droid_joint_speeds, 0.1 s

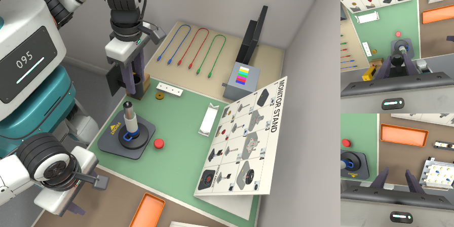R joints 118 49 -112 121 -75 81 -109, 380 -200 178, 0 0 -100, -8 -100 0, 62. L joints 128 32 -102 106 122 -90 66, 385 109 302, 1 1 -100, -9 -100 -1, 42. Torso joints 362. Base. Camera 607 -271 770, -16 55 -82, 94 33 4

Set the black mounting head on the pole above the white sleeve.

[0.00, 0.01, 0.00, 0.00, 0.00, 0.00, -0.01, 0.52, 0.01, -0.02, -0.02, 0.01, 0.01, 0.03, 0.02, 0.75, -0.002, 0.000, 0.000, 0.00]
